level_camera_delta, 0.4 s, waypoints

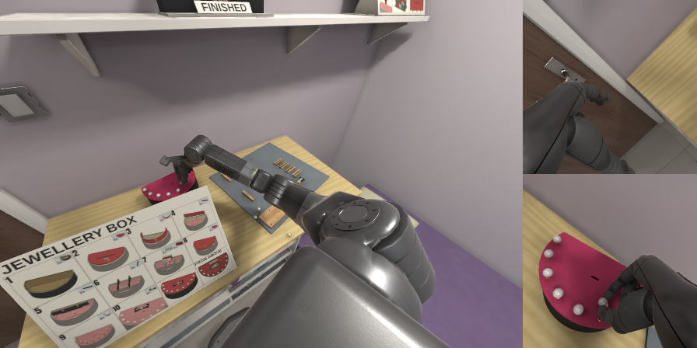R -312 526 490, -16 97 -17, -72 0 69, 2, tips 15 35 124, 16 60 126, 6 44 72, -9 41 64, -21 39 58. L -734 347 82, 1 100 -1, 35 -1 -94, 96, tips 15 13 123, 23 -104 125, 6 -106 126, -10 -40 66, -21 -39 59. Base. Head -47 43. Camera 628, 2 70 71, 100 -2 0

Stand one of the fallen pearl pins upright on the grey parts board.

R494503502512485482498t499501500i500499500m500500500l500500500 L500500500t500500500i500498500m500500500l500500500 B500500500
